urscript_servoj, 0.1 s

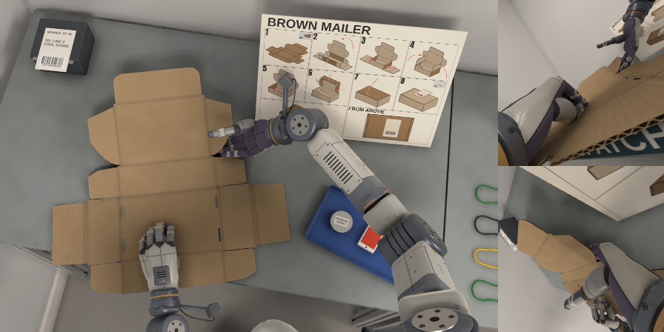R joints 29 20 -31 69 81 -56 91, 614 -47 92, 13 99 2, 30 -2 -95, 96, tips 15 -12 123, 21 110 122, 4 110 124, -12 111 121, -26 104 102. L joints -6 27 -49 90 -109 -46 129, 458 111 8, 82 -14 -56, -55 10 -83, 0, tips 14 -53 119, 22 -52 126, 3 -53 126, -13 -50 122, -28 -49 109. Torso joints 840. Camera 129 4 1245, 32 -9 -94, -29 -96 -1
servoj([0.5045, 0.3496, -0.5439, 1.2079, 1.4101, -0.9834, 1.5839]) # right
rq_move(0) # right
set_thumb([0.015, -0.012, 0.123]) # right
set_index([0.021, 0.110, 0.122]) # right
set_middle([0.004, 0.110, 0.124]) # right
set_ring([-0.012, 0.111, 0.121]) # right
set_little([-0.026, 0.104, 0.102]) # right
servoj([-0.1115, 0.4742, -0.8466, 1.5629, -1.8957, -0.7942, 2.2596]) # left
rq_move(255) # left
set_thumb([0.014, -0.053, 0.119]) # left
set_index([0.022, -0.052, 0.126]) # left
set_middle([0.003, -0.053, 0.126]) # left
set_ring([-0.013, -0.050, 0.122]) # left
set_little([-0.028, -0.049, 0.109]) # left
set_torso([0.840])

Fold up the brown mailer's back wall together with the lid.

servoj([0.4428, 0.3358, -0.4943, 1.2467, 1.5038, -0.9569, 1.3630]) # right
set_thumb([0.015, -0.013, 0.123]) # right
set_index([0.021, 0.106, 0.123]) # right
set_middle([0.004, 0.105, 0.125]) # right
set_ring([-0.012, 0.109, 0.122]) # right
set_little([-0.029, 0.107, 0.101]) # right
servoj([-0.1015, 0.4696, -0.8545, 1.5340, -1.8950, -0.7875, 2.2822]) # left
set_thumb([0.016, -0.047, 0.122]) # left
set_index([0.021, -0.045, 0.123]) # left
set_middle([0.004, -0.048, 0.124]) # left
set_ring([-0.012, -0.047, 0.121]) # left
